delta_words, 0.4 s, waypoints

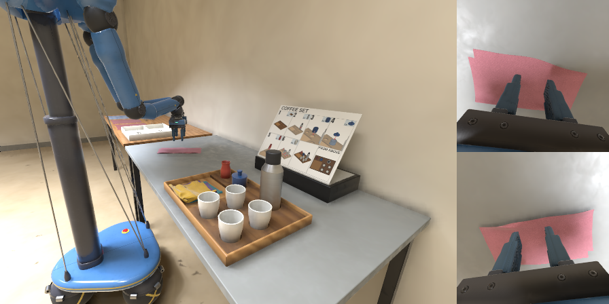R -311 331 1328, 0 100 -1, -100 0 -9, 40. L -324 331 1458, 1 100 1, 100 -1 9, 40. Base. Camera 1233, 1 30 96, 100 -2 0

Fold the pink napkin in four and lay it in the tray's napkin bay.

R left 4 down 72 away 5 cw 2 L right 3 down 72 near 22 cw 1 B500500500
